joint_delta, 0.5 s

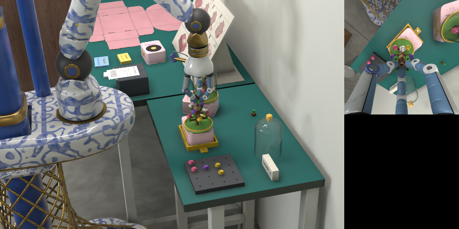R joints 10 13 -8 118 3 49 -36, 422 -107 166, 0 1 -100, 96 28 0, 11, tips 0 -16 147, 15 9 146, -6 3 146. Torso joints 524. Base. Camera 89 -1597 1053, 14 84 -53, 98 -19 -5

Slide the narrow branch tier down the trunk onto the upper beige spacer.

R500509501505502486499489t500504499i497496498m501500499
